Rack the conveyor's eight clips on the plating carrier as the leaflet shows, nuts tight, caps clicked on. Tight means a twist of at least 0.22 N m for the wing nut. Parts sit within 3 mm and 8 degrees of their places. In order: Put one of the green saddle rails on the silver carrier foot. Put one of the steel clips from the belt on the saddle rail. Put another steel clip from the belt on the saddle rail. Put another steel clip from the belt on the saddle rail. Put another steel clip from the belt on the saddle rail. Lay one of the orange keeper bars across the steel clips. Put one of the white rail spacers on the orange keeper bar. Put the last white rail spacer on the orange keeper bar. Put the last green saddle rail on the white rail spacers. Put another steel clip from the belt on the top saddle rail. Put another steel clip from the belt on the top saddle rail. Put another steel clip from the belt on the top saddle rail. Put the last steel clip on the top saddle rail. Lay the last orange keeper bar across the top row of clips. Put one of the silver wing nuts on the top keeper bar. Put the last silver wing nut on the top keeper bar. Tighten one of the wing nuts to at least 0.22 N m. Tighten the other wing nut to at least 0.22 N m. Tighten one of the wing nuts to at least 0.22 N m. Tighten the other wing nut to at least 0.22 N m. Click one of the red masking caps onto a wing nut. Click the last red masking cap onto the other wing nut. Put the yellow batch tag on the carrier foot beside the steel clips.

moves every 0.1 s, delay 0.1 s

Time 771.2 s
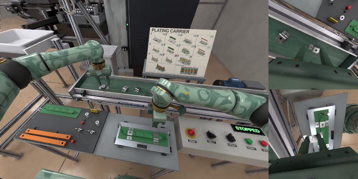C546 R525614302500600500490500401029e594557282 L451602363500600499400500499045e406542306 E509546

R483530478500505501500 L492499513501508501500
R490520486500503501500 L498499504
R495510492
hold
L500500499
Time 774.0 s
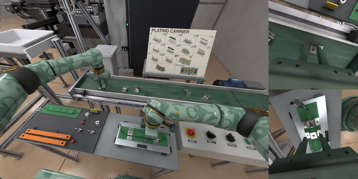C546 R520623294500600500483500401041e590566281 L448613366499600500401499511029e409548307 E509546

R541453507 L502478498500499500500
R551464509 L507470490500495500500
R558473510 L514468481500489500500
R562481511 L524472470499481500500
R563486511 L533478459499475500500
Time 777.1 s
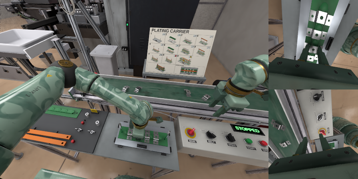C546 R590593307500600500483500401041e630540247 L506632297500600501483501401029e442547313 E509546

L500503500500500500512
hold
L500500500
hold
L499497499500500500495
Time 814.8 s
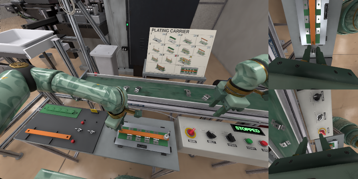C546 R590593306500600500483500401041e631540247 L483616300500600501460501409018e412546308 E509546

hold
hold
L500509500
L500518500
L500521499
L500520500
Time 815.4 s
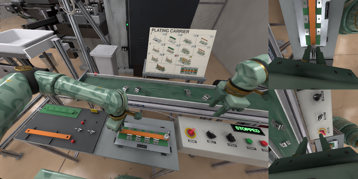C546 R590593306500600500483500401041e631540247 L483621300500600500459500409018e413549308 E509546

L500515500
L500510500
L499505500
L499502500500500500515
hold
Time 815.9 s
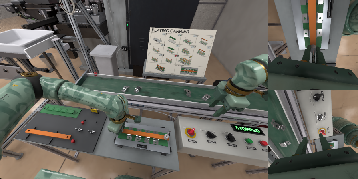C546 R590593306500600500483500401041e631540247 L483627300500600501459501409018e413554307 E509546

L500500499
hold
L500497499
L500487500
L500475500
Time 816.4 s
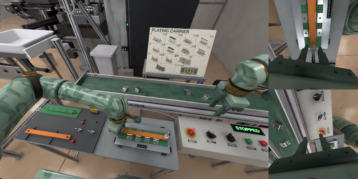C546 R590593306500600500483500401041e631540247 L483626300500600501459501409033e413553307 E509546

L500465500
L498460500500500500507
L492465502
L483476505
L467488510500498500500
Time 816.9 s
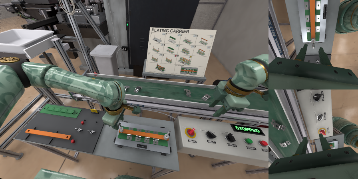C546 R590593306500600500483500401041e630540247 L481608301501600501459501409040e410541308 E509546

L452496515500497500500
L443502517500497500500
L440505518500496500500
L439507518500496501500
L439507519500496501500
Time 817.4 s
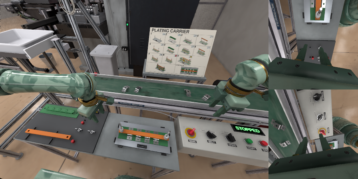C546 R590593306500600500483500401041e631540247 L453608310501600501465501406040e386540293 E509546

L439508519500496501500
L439509519500497501500
L438510519500497501500
L439510519500496501500
L440510519501496501500
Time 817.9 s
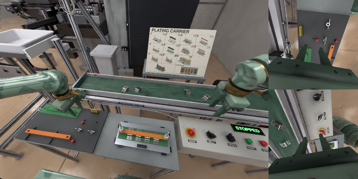C546 R590593306500600500483500401041e631540247 L420612320500600500471500404040e370540272 E509546

L439510519501496501500
L439510519500496500500
L439511519500496500500
L440511519501497501500
L440511519501497501500
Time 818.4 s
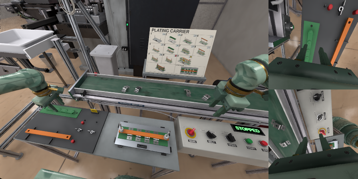C546 R590593306500600500483500401041e631540247 L387618330500600500478500403040e367540264 E509546

L441511519501496501500e505502512
L445511518501496501500
L458508515
L472506509500499501500
L486502505501499501500
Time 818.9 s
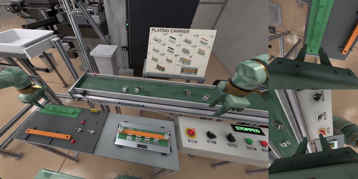C546 R590593306500600500483500401041e631540247 L359623338500600500483500402040e370542270 E509546

hold
hold
hold
hold
hold
hold
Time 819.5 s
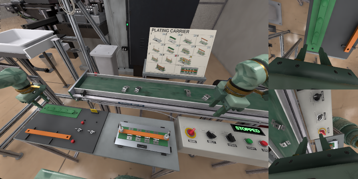C546 R590593306500600500483500401041e631540247 L357624339499600500483500401040e371543272 E509546

R499501511500500500504 L505507498
R498504524 L510515497
R497507539 L510519498
R496509550 L507519498
R496510557 L504517498
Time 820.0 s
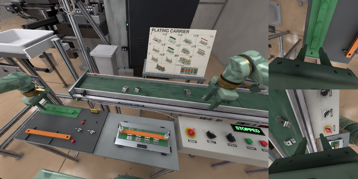C546 R590595319499600499483499401045e627541255 L361630338499600500483500401040e371544272 E509546

R496510559 L501514499
R496510557 L500508499
R496509552 L500502500500499500460
R497506541
R498504527502500499500 L500499500500500500500
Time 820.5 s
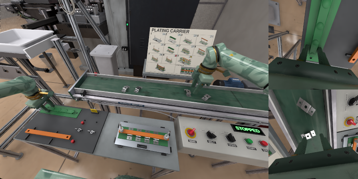C546 R588600348499600498483498401045e607543277 L361635337499600500484500401024e372546274 E509546

R500502514
hold
hold
L501498499
L501489499
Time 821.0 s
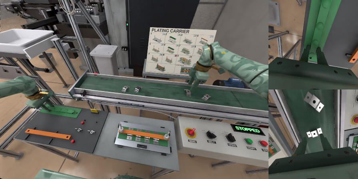C546 R587601354500600500483500401045e599543283 L361635338499600500484500401024e372546274 E509546

L503478499
L513470497
R500499499 L526468493
L541468490
L553470488
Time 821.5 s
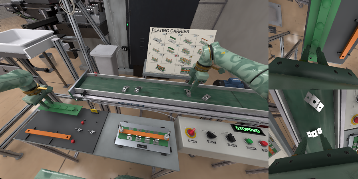C546 R587601354500600500483500401045e599543283 L369623336498600501484501401024e369542269 E509546

L559473487
L560476486
L561479486
L562480486e505494513
L563482486
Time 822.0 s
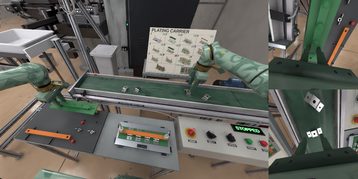C546 R587601354500600500483500401045e599543283 L400610329498600502484501401024e368539266 E509546

L563483486
L563485485
L563486485
L564488485
L564490486
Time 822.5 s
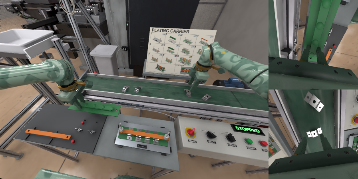C546 R587601354500600500483500401045e599543283 L434602322498600502484501401024e374537279 E509546

L564493486
L564495485
L564497485
L564500485
L562504486
